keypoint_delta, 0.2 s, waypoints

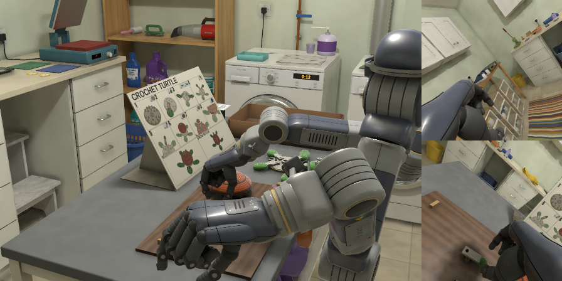R 14 533 1049, -8 100 3, -91 -9 40, 17, tips 15 24 125, 15 69 125, 7 44 75, -10 40 66, -21 39 60. L -35 373 523, -49 87 -4, 87 49 6, 27, tips 15 -18 124, 15 -76 125, 7 -44 74, -10 -40 66, -21 -39 60. Base. Camera 597, 0 35 94, 100 0 0

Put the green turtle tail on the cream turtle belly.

R499514498495499502503500498t499501500i500500500r500500500l500499500 L500500500504502501496497500t500500500i500501500m500500500r500500500l499500500 B500500500
